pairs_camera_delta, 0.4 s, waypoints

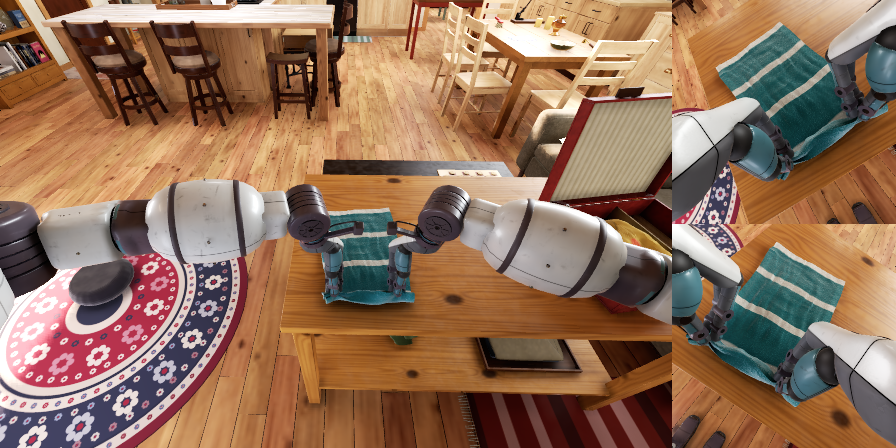R 152 157 714, -10 96 27, -10 -28 95, 0, tips 22 50 154, 31 63 155, 7 62 154. L -3 156 715, 9 96 28, -11 29 -95, 0, tips 22 -46 154, 31 -62 155, 6 -60 153. Base. Head 0 45. Camera 1449, 0 -71 -71

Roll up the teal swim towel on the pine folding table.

R: position x=+1 y=-2 z=+13 rotation rx=-10.9 ry=+1.4 rz=+1.1 grip=+1 thumb thumb_x=+5 thumb_y=+37 thumb_z=-17 index index_x=-4 index_y=-26 index_z=-13 middle middle_x=+0 middle_y=-11 middle_z=-6 | L: position x=+0 y=+1 z=+9 rotation rx=-10.8 ry=-1.3 rz=-0.9 thumb thumb_x=+4 thumb_y=-36 thumb_z=-16 index index_x=-3 index_y=+25 index_z=-12 middle middle_x=+1 middle_y=+9 middle_z=-5 | base forward=+0 left=+0 turn_left=+0.0
